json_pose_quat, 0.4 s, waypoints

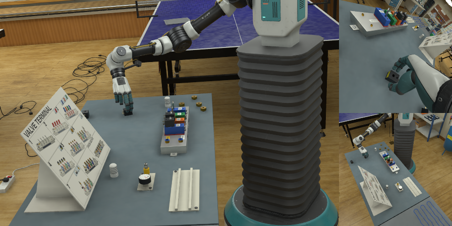R 450 -534 33, 0 0 -100, 65 76 0, 42, tips 15 19 124, 24 75 125, 6 76 125, -10 40 66, -22 39 60. Base. Camera 2030 822 795, -76 -54 -36, -55 83 -9
{"arm": {"position": [0.450, -0.534, 0.033], "rotation": [0.002, 0.346, 0.938, 0.001], "gripper": 0.042, "thumb": [0.015, 0.019, 0.124], "index": [0.024, 0.075, 0.125], "middle": [0.006, 0.076, 0.125], "ring": [-0.010, 0.040, 0.066], "little": [-0.022, 0.039, 0.060]}, "base": [0.000, 0.000, 0.000]}

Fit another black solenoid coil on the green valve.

{"arm": {"position": [0.450, -0.534, 0.027], "rotation": [0.002, 0.346, 0.938, 0.000], "thumb": [0.015, 0.018, 0.124], "little": [-0.021, 0.040, 0.059]}}
